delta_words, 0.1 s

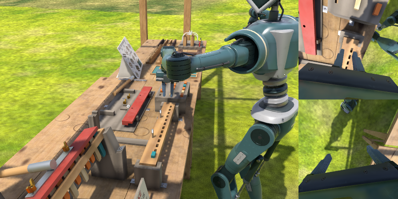R 623 437 1658, 1 100 0, -99 1 -13, 110. L 77 544 1213, -1 100 0, 97 1 -22, 26. Base. Camera 703, -1 43 90, 100 3 0

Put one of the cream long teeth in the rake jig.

R right 0 L right 12 down 2 away 65 tipaway 0 B500500500
